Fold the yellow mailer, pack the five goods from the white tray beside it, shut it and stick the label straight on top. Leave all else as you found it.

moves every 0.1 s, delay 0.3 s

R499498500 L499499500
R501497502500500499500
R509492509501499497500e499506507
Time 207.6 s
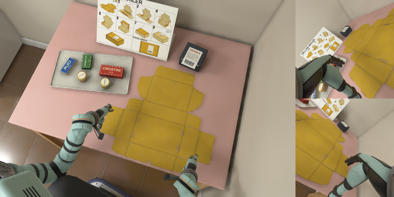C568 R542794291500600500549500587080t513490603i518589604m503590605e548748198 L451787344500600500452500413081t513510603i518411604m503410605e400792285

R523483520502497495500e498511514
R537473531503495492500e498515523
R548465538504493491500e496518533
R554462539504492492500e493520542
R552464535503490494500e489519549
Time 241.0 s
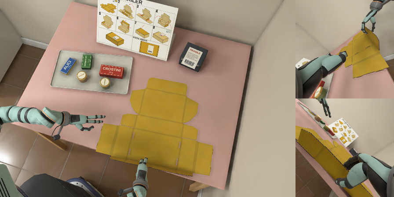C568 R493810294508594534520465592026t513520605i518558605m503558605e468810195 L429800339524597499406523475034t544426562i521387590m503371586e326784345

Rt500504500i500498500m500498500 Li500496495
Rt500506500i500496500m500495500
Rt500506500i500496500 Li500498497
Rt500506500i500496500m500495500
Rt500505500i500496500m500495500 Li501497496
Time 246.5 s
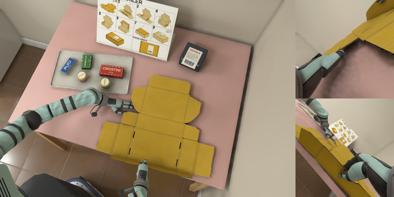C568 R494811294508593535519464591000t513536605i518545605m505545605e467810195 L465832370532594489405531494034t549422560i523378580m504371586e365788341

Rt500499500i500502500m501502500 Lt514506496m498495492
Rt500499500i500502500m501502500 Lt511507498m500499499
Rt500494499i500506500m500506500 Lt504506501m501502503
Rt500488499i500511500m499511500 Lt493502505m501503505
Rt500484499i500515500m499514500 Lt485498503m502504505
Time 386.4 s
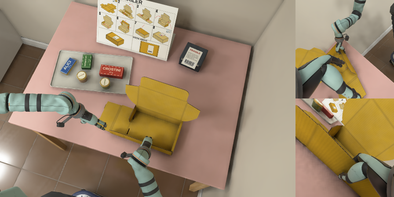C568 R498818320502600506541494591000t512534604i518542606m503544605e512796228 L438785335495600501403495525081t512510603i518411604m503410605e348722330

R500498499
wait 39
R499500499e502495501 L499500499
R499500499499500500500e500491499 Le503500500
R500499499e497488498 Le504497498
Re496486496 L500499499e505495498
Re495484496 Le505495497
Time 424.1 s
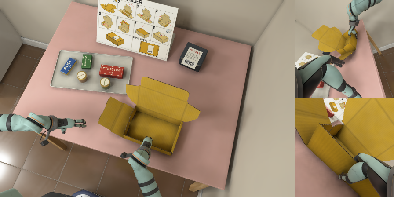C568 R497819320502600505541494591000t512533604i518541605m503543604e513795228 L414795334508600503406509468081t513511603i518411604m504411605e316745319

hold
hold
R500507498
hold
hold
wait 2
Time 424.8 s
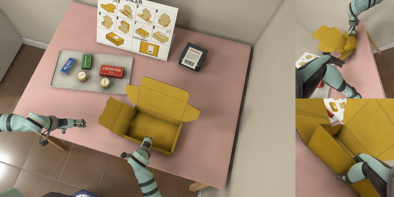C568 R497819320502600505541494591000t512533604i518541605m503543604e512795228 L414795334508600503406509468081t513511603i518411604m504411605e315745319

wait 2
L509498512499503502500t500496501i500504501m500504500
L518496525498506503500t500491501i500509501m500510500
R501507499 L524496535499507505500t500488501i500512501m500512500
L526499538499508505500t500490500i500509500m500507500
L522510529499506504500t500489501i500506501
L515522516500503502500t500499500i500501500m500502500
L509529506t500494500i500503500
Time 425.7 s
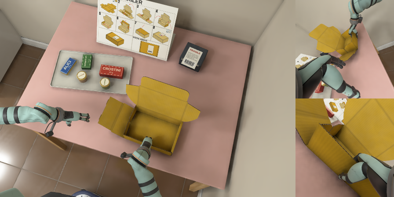C568 R497819320502600505541494591000t512533604i518541605m503543604e512795228 L420794344504600501403504474070t513502605i518420605m504420605e324746324

L507529501501501500500t501481498i500512500m500507500
L511516497501503500500t500500499i500501500m500503500
L518502495500505500500t500506500
L522492497500508500500t499510500
L523488498500511500500
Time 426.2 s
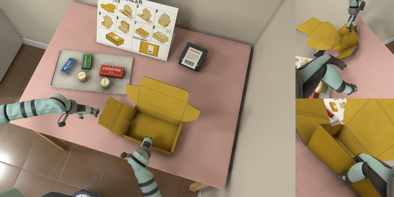C568 R497819320502600505541494591000t512533604i518541605m503543604e512795228 L428806352500600499402500481050t513489605i518429606m504425605e336754327

L525485499500513500500
L525483500501514500500
L526483499501513500500
L527483497500510500500
L527484495500508500500
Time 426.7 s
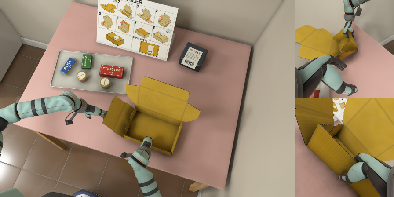C568 R497819320502600505541494591000t512533604i518541605m503543604e512795228 L439803351500600499400500499056t513495604i518426606m504427605e347754329

L526485494500507500500
L526487493500504500500
L527489491
L527493490
L526497490
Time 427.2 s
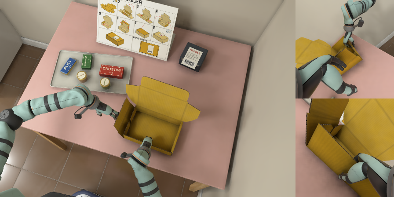C568 R497819320502600505541494591000t512533604i518541605m503543604e512795228 L453794349499600499402500518056t513495604i518426606m504427605e363752330

L524500491
L523503491
L521507492m499498500
L519511492
L515515494m500498500
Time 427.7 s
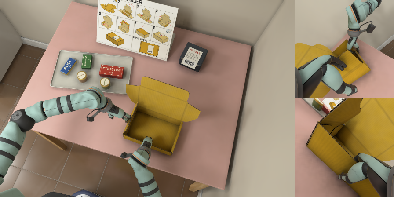C568 R497819320502600505541494591000t512533604i518541605m503543604e512795228 L467791344499600499402500519055t513495604i518426606m504428605e376750329

L511517495i501495499
L507517497m501500500
L505516498i500494499
L502516499i500496500
L500516500i500500501
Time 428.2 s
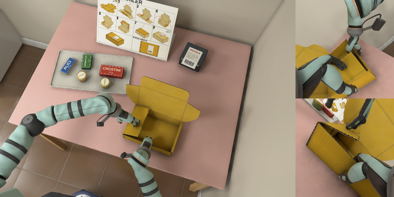C568 R497819320502600505541494591000t512533604i518541605m503543604e512795228 L476798341500600499402500519055t512495604i518430606m503426605e385753325

L499515500
L498514500i500502500
L497513501
L496513502i500501500m499500501
L495513502e498504500
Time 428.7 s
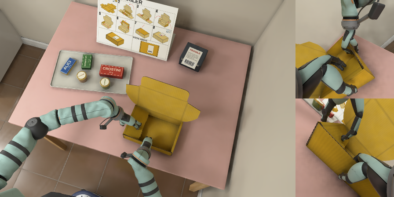C568 R498819320502600505541494591000t512533604i518541605m503543604e512795228 L477806340500600499402500519057t512495604i518425606m504427605e387758323

L494513502
L495512502
L495511501m500502501
L497506501m500503500
hold
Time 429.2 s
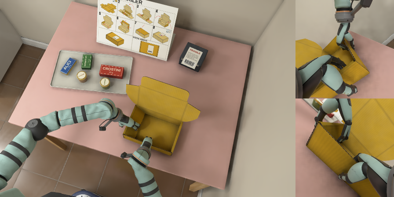C568 R498819320502600505541494591000t512533604i518541605m503543604e512795228 L475813341500600499402500519057t512495604i518426605m503424605e385761323

Lm501504500
hold
L499501500500501500500t500496500i500502500m500501500
L498502502500503499500t500494501i500504500
L498503503500505498500i500504500m500500499
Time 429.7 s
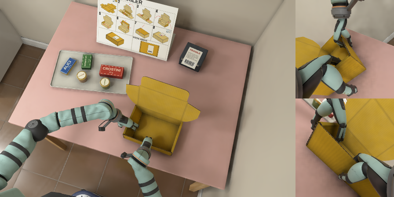C568 R498819320502600505541494591000t512533604i518541605m503543604e512795228 L474816341500600499402500519057t512495604i518426606m503425605e385763323

L497504504499507498500t500495500i500499500
L497504505499507498500
L497504505500507498500
L497505505500506499500t500497500i499500500m500500501
L497504504500503500500t500496500
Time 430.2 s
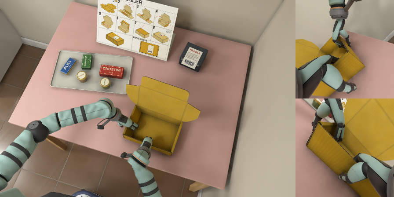C568 R498819320502600505541494591000t512533604i518541605m503543604e512795228 L473818342502600499403503526051t513489605i518427605m504425605e385765322

L498502502500501500500i499501500m500501500
Lt500497500i500502500m499500500
Lt500497500
hold
Lt500497500m500501500
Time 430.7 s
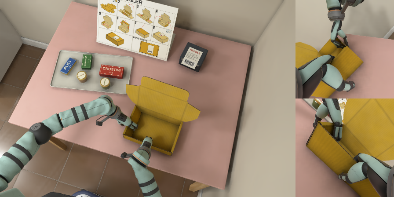C568 R498819320502600506541494591000t512533604i518541605m503543604e512795228 L473819344505600497406506534050t513484605i518422605m504421605e387766320

Lm500501500
Lt500498500
Lt500498500
Lt500498500m500501500
Lt500498500
Lt500498500
Lt500498500
Lt499497500
hold
Lt500498500
Lt500498500
hold
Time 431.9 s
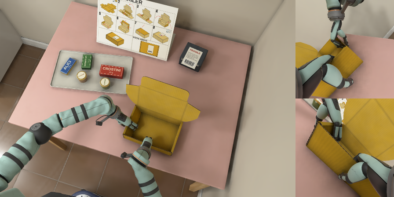C568 R498819320502600505541494591000t512533604i518541605m503543604e512795228 L473819344505600497406506534043t513476605i518421605m503420605e387766320

hold
Lt500499500
Lt500497500
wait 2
Lt500497500
hold
Lt500497500
Lt500497500
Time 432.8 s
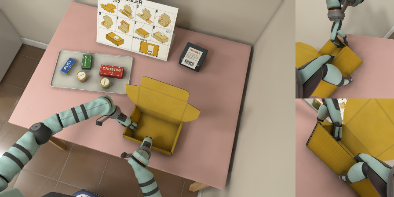C568 R498819320502600505541494591000t512533604i518541605m503543604e512795228 L473819344505600497406506534038t513471605i518421605m503420605e387766320

Lt500497500
Lt500497500
Lt500496500
Lt500498499i499506501m500502501
Lt501487494i499514501m500506500
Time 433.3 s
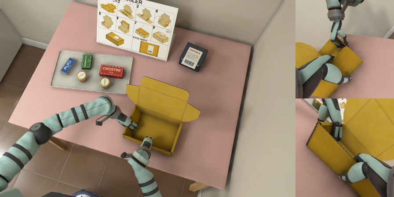C568 R498819320502600505541494591000t512533604i518541605m503543604e512795228 L473819344505600497406506534034t513467605i518421605m503420605e387766320

Lt503476486i499523499m500511499
Lt504472481i499528497m500514498
Lt504475483m500512499
Lt504475483i499527496m500512499
Lt504475483
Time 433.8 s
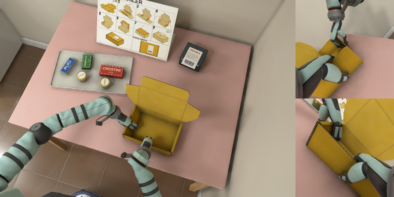C568 R498819320502600505541494591000t512533604i518541605m503543604e512795228 L473819344505600497406506534023t514459602i518424605m503423605e387766320

Lt504474483m500509499
Lt504473483
hold
Lt504472482i499522496m500507499
hold
